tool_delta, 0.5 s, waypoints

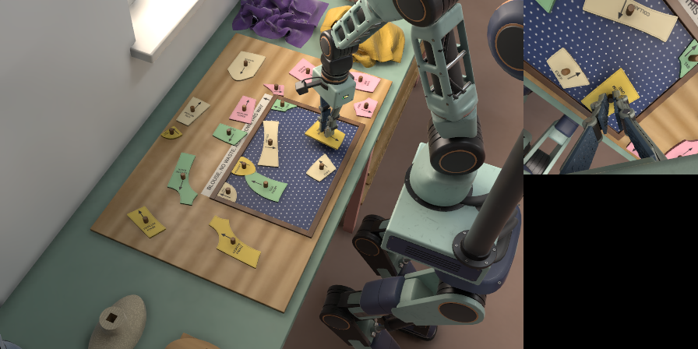R 172 1155 1025, 0 100 0, -54 0 84, 11. Base. Camera 1220, 0 80 60, 100 0 0

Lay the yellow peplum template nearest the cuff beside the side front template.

R574445491500499621489
